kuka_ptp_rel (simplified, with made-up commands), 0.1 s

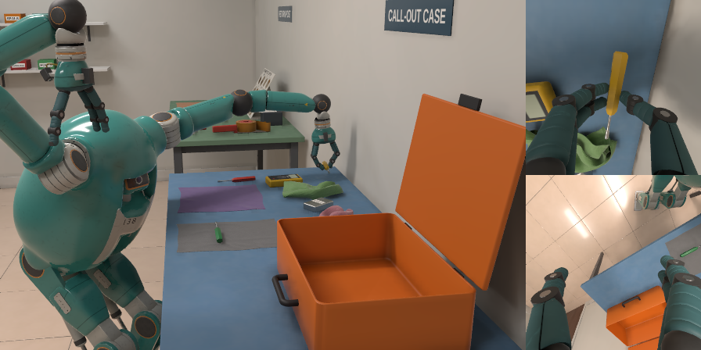R joints 61 147 -10 90 -38 113 98, 306 -426 1180, 0 0 -100, 0 100 0, 126, tips 0 -75 146, 12 74 147, -12 74 147. L joints 112 93 -96 46 -69 80 5, 525 674 858, 9 5 -100, 87 49 10, 14, tips 0 16 145, 12 -14 146, -12 -16 146. Torso joints 345. Base. Camera 1117 -1382 1419, -37 89 -27, 92 38 -1

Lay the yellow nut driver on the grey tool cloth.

L: PTP_REL {A1 1.23, A2 1.95, A3 0.35, A4 3.65, A5 -1.45, A6 -0.07, A7 2.04}
L: GRIP(0.2)
